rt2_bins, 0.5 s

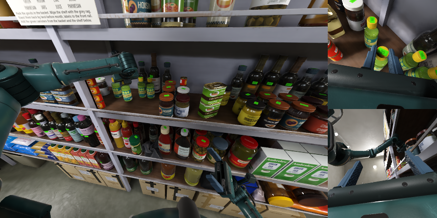R 357 -116 1046, 12 65 75, 99 -17 -1, 100. L 645 330 1223, 63 52 -58, 64 -77 1, 26. Base. Head 10 35. Camera 116 16 1438, 81 14 -57, 17 -98 0

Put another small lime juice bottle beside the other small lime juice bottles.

0 128 128 128 128 128 128 23 139 63 129 129 127 103 254 128 128 128 128 128
